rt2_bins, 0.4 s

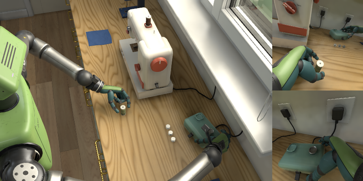R 757 -103 44, 0 69 -72, 100 0 -1, 96, tips 15 -18 119, 21 112 121, 4 112 122, -13 113 118, -28 110 98. L 459 181 40, 14 -75 -65, -98 -18 0, 28, tips 15 -17 124, 15 -76 125, 6 -44 75, -10 -40 66, -22 -39 60. Camera 210 -652 1144, 23 62 -75, 94 -35 0

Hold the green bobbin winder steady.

0 128 128 128 128 128 128 0 128 133 130 128 123 130 128 124 129 128 120 131 129 121 133 128 128 128 128 128 128 203 128 123 128 128 133 128 128 128 128 128 128 128 128 128 128
